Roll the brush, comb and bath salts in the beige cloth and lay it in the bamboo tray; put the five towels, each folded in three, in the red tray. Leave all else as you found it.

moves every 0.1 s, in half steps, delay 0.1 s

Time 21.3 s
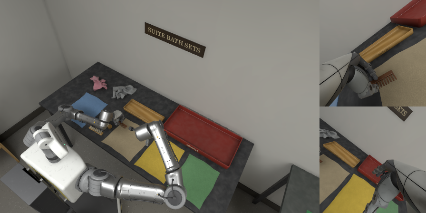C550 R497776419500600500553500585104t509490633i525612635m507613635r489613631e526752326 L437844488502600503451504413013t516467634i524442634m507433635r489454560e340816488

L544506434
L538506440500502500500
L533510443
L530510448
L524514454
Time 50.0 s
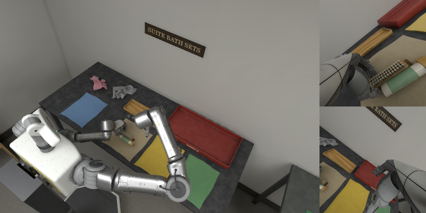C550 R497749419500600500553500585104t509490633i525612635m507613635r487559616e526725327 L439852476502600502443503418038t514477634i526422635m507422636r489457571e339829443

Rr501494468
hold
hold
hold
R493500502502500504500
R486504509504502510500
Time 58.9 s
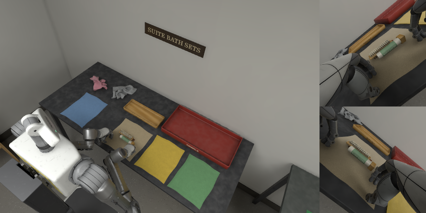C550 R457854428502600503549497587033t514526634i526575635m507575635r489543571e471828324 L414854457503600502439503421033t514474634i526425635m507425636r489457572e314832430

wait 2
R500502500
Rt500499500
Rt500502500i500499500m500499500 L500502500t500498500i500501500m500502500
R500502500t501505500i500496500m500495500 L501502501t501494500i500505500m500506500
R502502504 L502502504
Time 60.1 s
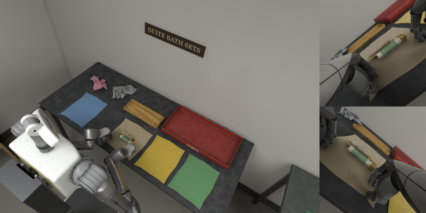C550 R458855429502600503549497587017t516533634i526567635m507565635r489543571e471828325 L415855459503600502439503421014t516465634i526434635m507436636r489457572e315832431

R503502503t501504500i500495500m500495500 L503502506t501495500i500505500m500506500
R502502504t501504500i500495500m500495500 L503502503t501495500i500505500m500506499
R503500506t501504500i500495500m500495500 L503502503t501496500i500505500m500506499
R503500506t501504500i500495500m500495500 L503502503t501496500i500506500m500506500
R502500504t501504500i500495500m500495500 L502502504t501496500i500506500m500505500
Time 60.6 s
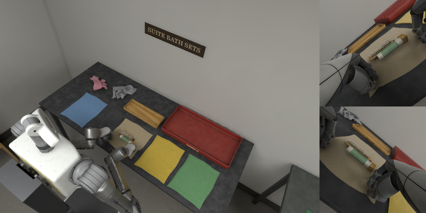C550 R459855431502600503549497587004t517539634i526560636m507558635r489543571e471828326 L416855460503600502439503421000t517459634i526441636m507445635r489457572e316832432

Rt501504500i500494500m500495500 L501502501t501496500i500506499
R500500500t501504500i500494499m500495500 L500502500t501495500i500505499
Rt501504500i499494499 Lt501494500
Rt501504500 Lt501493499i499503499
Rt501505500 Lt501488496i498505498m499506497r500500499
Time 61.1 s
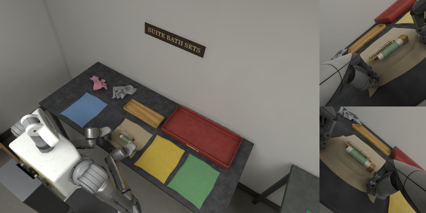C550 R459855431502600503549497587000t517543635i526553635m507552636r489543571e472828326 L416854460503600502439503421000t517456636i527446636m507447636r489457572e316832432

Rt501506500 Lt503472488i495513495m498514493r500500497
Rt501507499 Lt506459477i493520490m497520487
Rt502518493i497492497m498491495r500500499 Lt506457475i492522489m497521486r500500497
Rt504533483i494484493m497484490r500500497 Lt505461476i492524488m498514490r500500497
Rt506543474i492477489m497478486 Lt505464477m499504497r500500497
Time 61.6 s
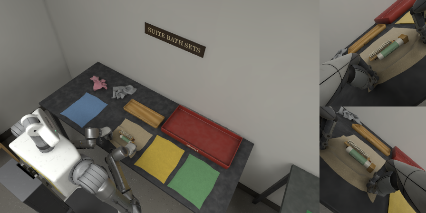C550 R459855431502600503549497587000t518546635i526554636m507552636r489543571e472828327 L417855460503600502439503421000t519447633i528444636m505465625r489456568e316832432

Rt506541475i491478489r500500497 Lt505465478m500501500r500500497
Rt504534478i490480490m499491493r500500497 L499500499t505465478r500500497
Rt504532479i490478489m500498499r500500497 Lt505465478r500499497
Rt504532480r500500497 Lt505465478r500499497
Rt504532480r500501497 Lt505465478
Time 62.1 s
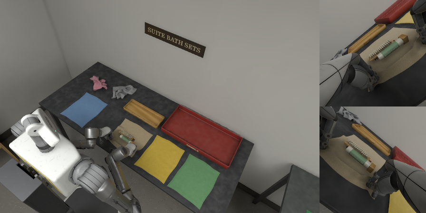C550 R459855431502600503549497587000t520555631i528556636m505535626r489543565e472828326 L417855460503600502439503421000t519447633i528444636m505465626r489456563e316832432

Rt504532480r500501497 Lt505465478r500499498
Rt504531479r500501497 Lt505465478
Rt504531479 Lt505465478r499499499
Rt504531479r500501498 Lt505465478r499499499
Rt504531480r500501499 Lt505465478
Rt504531480r500502499 Lt505465478
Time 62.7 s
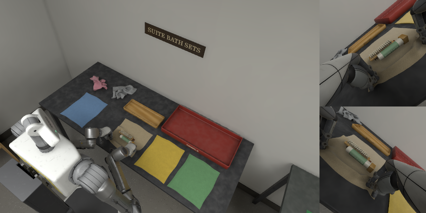C550 R459855431502600503549497587000t520556631i529556636m505535626r489545561e472828326 L417855460503600502439503421000t519447633i528444636m505465626r489454560e316832432

Rt504531480 Lt505465478
Rt504531480 Lt505465478
Rt504531480 Lt505465478
Rt504531480 Lt505465478
Rt504531480 Lt505465478
Rt504531480 Lt505465478
Rt504531480 Lt505465478
Rt504531480 Lt505465478
Rt504531480 Lt505465478
Rt504531480 Lt505465478
Rt504531480 Lt505465478
Rt504531480 Lt505465478
Rt504531480 Lt505465478
Rt504531480 Lt505465478
Rt504531480 Lt505465478
Rt504531480 Lt505465478
Rt504531480 Lt505465478
Rt504531480 Lt505465478
Rt504531480 Lt505465478
Rt504531480 Lt505465478
Rt504531480 Lt505465478
Rt504531480 Lt505465478
Rt504531480 Lt505465478
Rt504531480 Lt505465478
Rt504531480 Lt505465478
Rt504531480 Lt505465478
Rt504531480 Lt505465478
Rt504531480 Lt505465478
Rt504531480 Lt505465478
Rt504531480 Lt505465478
Rt504531480 Lt505465478
Rt503526483i491479490m500502500r500499501 Lt504470481i492522490m500498500r500500501
Rt499505495i495493496m501515505r500498504 Lt500491494i497506497m501485505r501501505
Rt496478502i497512499m502534510r500499506 Lt496518500i499487500m503467509r501503507
Rt495472503i498517499m502536509r500497508 Lt496523502i499483500m502464509r500501506
Rt495473504i499518500m501525505r500498507 Lt496525502i499482499m501475505r500501506
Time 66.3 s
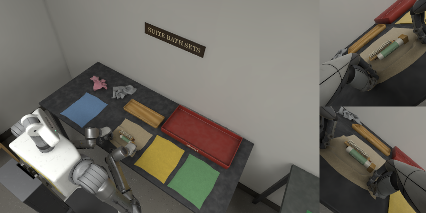C550 R459855431502600503549497587000t518548631i526561635m506556633r489545565e472828326 L417855460503600502439503421000t518452631i527439636m506445632r489456566e316832432

Ri499514500m500512501r500499505 Lt497516502i498484499m500487502r500500505
Rt499492501i499506500 Li498489498
Rt499494500i499500500 Lt499506501i499498500
Ri500498500 Li501503501
Lt499505500
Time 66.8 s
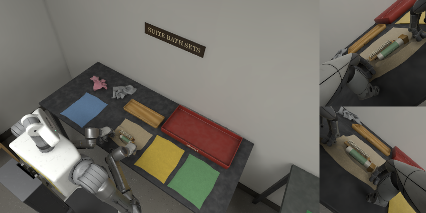C550 R459855431502600503549497587034t515526634i525576635m507576636r489544571e472828326 L417855460503600502439503421033t515472634i525421635m507424636r489456572e316832432

Rt499497500 Lt499505500
Li500501500
R497500497 Lt499504501
R496500496 L496500496
R494500494 L496500493e496498504
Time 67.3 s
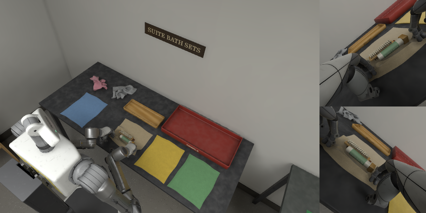C550 R459855431502600503549497587035t514525634i525576635m507576636r489544571e472828326 L417855460503600502439503421035t514475634i526424636m507424636r489456572e316832432

R494500494t500499501 L496502493
R496500493 L496502493
R496500493 L494502492t500502501
R496502493 L494502492t500502500
R496502493 L496502493
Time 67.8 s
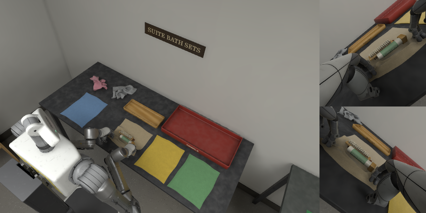C550 R458855430502600503549497587034t514526634i525576635m507576636r489544571e471828325 L416855459503600502439503421035t514475635i526424636m507424636r489456572e315832432

R496502493 L494502494
R496502493 L494502494
R496502493 L496502493
R496502493 L496500493t500502501
hold
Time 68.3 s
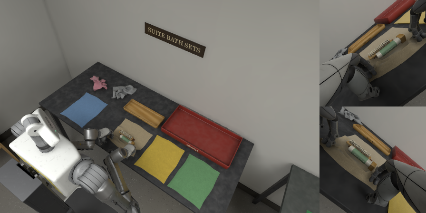C550 R457855428502600503549497587033t515526634i525576635m507576636r489544571e470828324 L415855458503600502439503421034t514474634i526424636m507424636r489456572e315832431

R497500497 L497502497
hold
hold
L499502499
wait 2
R499492499500500500500 L499492499
R499482499499500501500 L499482499499500501500
R500472500497500503500t500500499 L500472500t500501500
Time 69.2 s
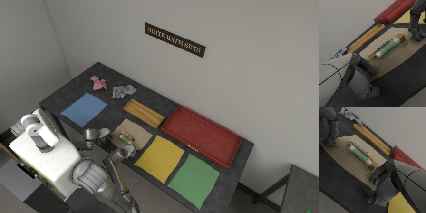C550 R457854428502600502549497587035t514525635i525576635m507576636r489544571e470828324 L415854457502600502439503421035t514475635i526424636m507424636r489456572e314832431

R500468500t500501500 L500468500497500503500t500499500
R499470499497500500500t500502500 L499470499
R499476499497500500500e513496518 L499476499499500501500
Re512496511
R499494499 L500494500
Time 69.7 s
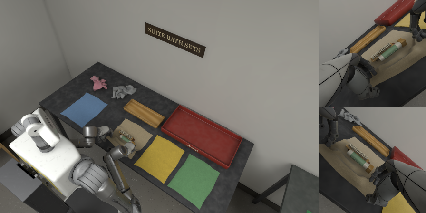C550 R457847428500600500549500587034t514526634i525576635m507576636r489544571e472828328 L414847457501600500439500421035t514475635i526424636m507424636r489456572e318832433

hold
L499498499
hold
Lt499503500i499495501m500504497
Lt498514501i497483502m499519485
Lt496526500i494473501m499526467
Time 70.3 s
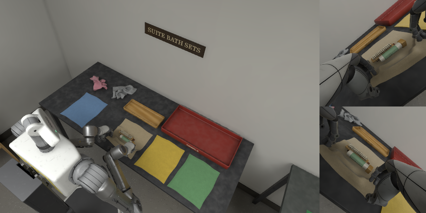C550 R457847428500600500549500587034t514526634i525576635m507576636r489544571e472828328 L415847457501600500439500421036t514476635i525421636m507427634r489456572e319832433

Lt495530498i493473498m500520457
Lt497522497i494481496m501510467
Lm501503479
hold
Lm500500494
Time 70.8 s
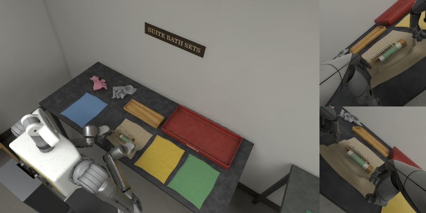C550 R457847428500600500549500587034t514526634i525576635m507576636r489544571e472828328 L415847457501600500439500421072t509509633i517388634m507453584r489456572e319832433

Lm500500498
hold
Rt500497500i500504501m500498499
Rt498488502i498515503m499485489
Rt496475501i496527501m499474470
Rt495470499i495530498m500477456
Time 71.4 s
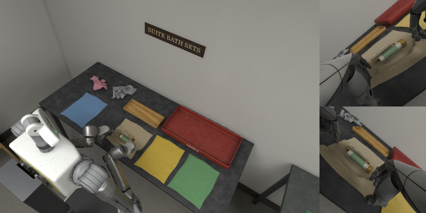C550 R457847428500600500549500587041t513519636i524586638m506566629r489544571e472828328 L415847457501600500439500421073t509510633i517388634m507453580r489456572e319832433

Rt497476497i494521496m501488460
Ri494510497m501499478
Ri496502499m500499490
Rm500499496
hold
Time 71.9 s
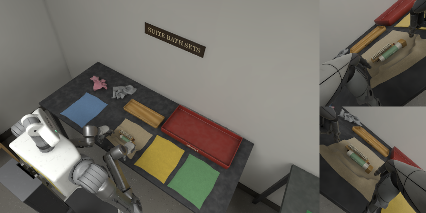C550 R457847428500600500549500587073t509490633i516611635m506548582r489544571e472828328 L415847457501600500439500421073t509510633i517388634m507453580r489456572e319832433

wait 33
Rt500502500 Lt500499501i499502501
Rt501505501i500496501 Lt501493501i499509501
R499500499499500501500t501508500i500493501 L499498499499500501500t502490501i500512501
Rt502510501i500490501 L499500499t501490500i500513500
R497500497t502511500i500490500 Li500510500
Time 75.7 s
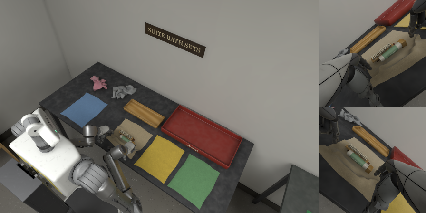C550 R457847428500600499549501587066t510495634i516608635m506547580r489544571e472828329 L415847457500600500439500421064t509505634i516397635m507453580r489456572e319832433

R498500496499500501500t502510500i500490500 L497500500499500501500i500510500
R497500494t502510500i500490500 L496500499t500498498i500511500
R497500494496500502500t502510500i500490500 L497500500497500503500t501494500i500511500
R497500494t502511500i500489500 L499502499t501491500i500511500
R497500494496500502500t502510500i500489500 L499502499496500502500t502490500i500511500
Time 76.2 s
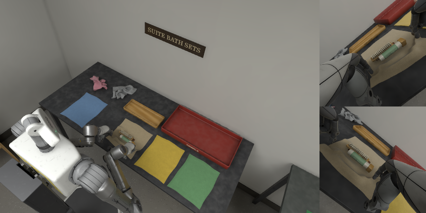C550 R457848427498600498549503587042t512511634i516591636m506547580r489544571e472828329 L414847457499600498439498421046t511496634i516414635m507453580r489456572e319832433

R497502494t501509500i500489500 L496502499496500502500t502489500i500505500
R497502494497500503500t501507500 L496500499497500503500t502489500i500505500
R497502494496500502500t501507500i500494500 L497500500497500503500t502491500i500504500
R497500494496500502500t499500500i500495499 L499500499497500503500t501492500
R494500494t501514496i502480495m500500498r500500498 L497502500497500503500t500499501i500501500
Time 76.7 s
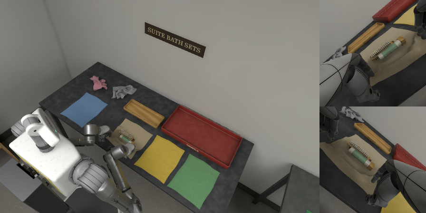C550 R456848426497600494549507587021t514525634i516577636m506547580r489544571e472828329 L414848457496600495439494421025t514480634i516424635m507453580r489456572e320832434

R496500493497500503500t500501500i500498500m500501500r501500500 Lt500492499i501512498m500500499r500500499
R496502493496500502500t500502500i500500501m500500501 L497500500496500502500t500501500i500501500m500499500r500501500
R497502494496500502500t499496502i499509502m500500501r500500501 L497500497t500497500m500499500
R497502494 L499502499497500503500t500498501i499494501m500500501
R497500494497500503500 L499502499497500503500
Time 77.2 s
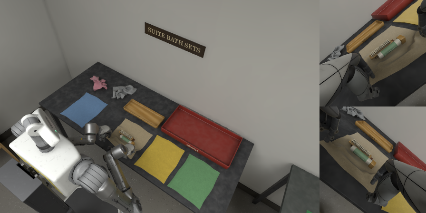C550 R456849424495599491549510587014t515529634i517571635m507547580r490544571e472828329 L413849457495600492439490421019t514475634i517429635m507452580r489457571e321832434

R497500494 L497500500497500503500
R497500494496500502500 L496500499
L499500499499500501500
R497500497 L499500499
R497500497499500501500 L499500499499500501500
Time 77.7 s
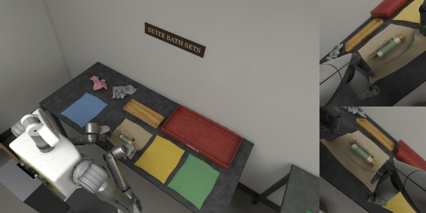C550 R455849423494599488549513586016t515528634i517574635m507547580r489544571e472828329 L413849457492599490440487421016t515472635i516427636m507453581r489457572e322832434

hold
hold
R499500499
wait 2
R499498499
hold
R499504499 L497504500
R499510499 L497510500
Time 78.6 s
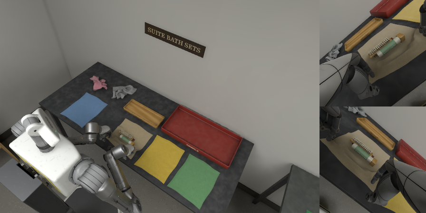C550 R455850423493599488549514586016t515528634i517574635m507547580r489544571e472828329 L413850457492599489440486421016t515472635i516427636m507453581r489457572e322832434

R499514499 L499516499e492498503
R499516499 L500518497
R499514499 L499516499
R499510499 L499512499
hold
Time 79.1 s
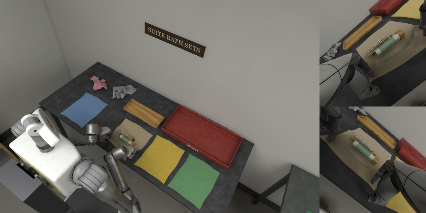C550 R455854423493599488549514586016t515528634i517574635m507547580r489544571e471828327 L413854457492599489440486421016t515472635i516427636m507453581r489457572e320832434

hold
R499500499
Ri499500500
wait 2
L496502496
R497500497 L494502494i500498500
R496500493i499501501 L491502489
R494500492 L488502483
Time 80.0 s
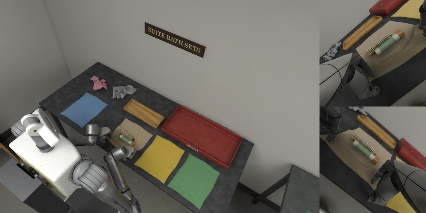C550 R455854422493599488549514586016t515528634i516573635m507547580r489544571e471828327 L413854457492599489440487421016t515472635i516427635m507453581r489457572e320832433

R493500490 L485502481
R493502490i500499500 L487502482
R493502490 L487502482
R493502490 L487502482
R493502490i501498499 L487502482i499500500
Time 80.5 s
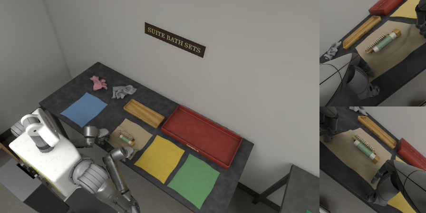C550 R454854421493599488549514586017t515528634i516575636m507547580r489544571e470828325 L410854453492599490440487421017t515472635i516426635m507453581r489457572e317833430

R494502492 L488502483
R496500493 L490502488
Li500501500
R497500497 L496502496
hold
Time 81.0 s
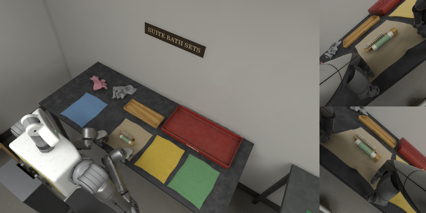C550 R453854419493599488549514586016t515528634i517573635m507547580r489544571e469828324 L408854450492599490440487421017t515472635i516426635m507453581r489457572e315833428

Li500500501
hold
R499498499i499501501
R499496499 L499500499
R500492500 L499496499
R501486501 L500490500
R502482504 L503484503i500500499
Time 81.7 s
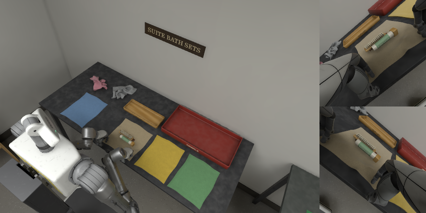C550 R453854419493599488549514586017t515528634i516574636m507547580r489544571e469828324 L408854450492599489440487421016t515472635i516426636m507453580r489457572e315833428

R503486508501500499500i500499499 L504484507501500499500
R506492514506500497500 L507490513504500496500
R512498522507500496500 L516496521506500494500
R515500528508500494500e513496512 L522500526508500494500e506496520
R513504527511500494500 L520502525510500493500e503496517
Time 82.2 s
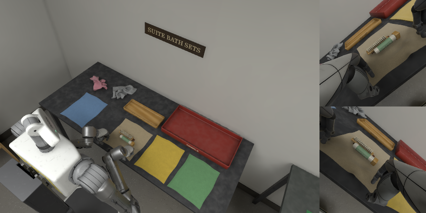C550 R454851422495599491549511587016t515528634i516573635m507547580r489544571e470828327 L410851453494599491439490421016t515472635i516427635m507453581r489457572e317833430

R508506521510500496500 L515504519508500494500e497496509
R503508511506500497500 L507506510506500494500e497498503
R502510504 L503510503503500497500
R500512500 L500514500
R500512500 L500512500
